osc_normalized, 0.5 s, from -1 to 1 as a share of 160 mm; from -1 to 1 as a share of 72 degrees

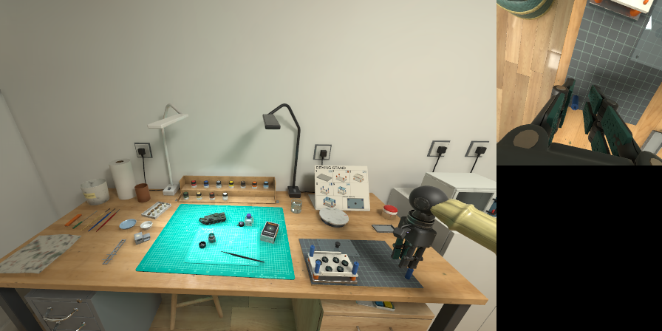R 538 -620 102, -1 1 -100, 98 -19 -2, 26. Base. Camera 142 -16 646, 91 -15 -38, -16 -99 0

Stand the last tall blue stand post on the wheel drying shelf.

[-0.023, -0.216, -0.057, 0.002, 0.000, 0.000, 0.54, 0.000, 0.000, 0.000]
